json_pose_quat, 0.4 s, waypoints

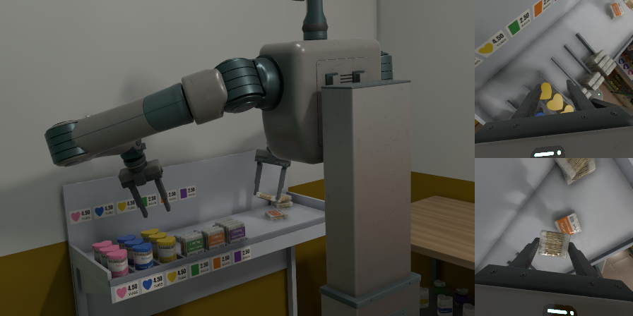R 596 -244 102, 8 21 -98, -77 -61 -19, 75. L 579 228 145, 10 -35 -93, -59 -78 23, 66. Base. Camera -991 999 630, 80 -56 -19, -58 -81 -5
{"right": {"position": [0.596, -0.244, 0.102], "rotation": [0.109, -0.896, 0.431, 0.011], "gripper": 0.075}, "left": {"position": [0.579, 0.228, 0.145], "rotation": [0.155, 0.937, -0.297, 0.100], "gripper": 0.066}, "base": [0.000, 0.000, 0.000]}

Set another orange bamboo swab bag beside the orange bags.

{"right": {"position": [0.594, -0.201, 0.116], "rotation": [0.229, -0.726, 0.635, 0.132], "gripper": 0.072}, "left": {"position": [0.575, 0.131, 0.164], "rotation": [0.247, 0.790, -0.502, 0.250]}}
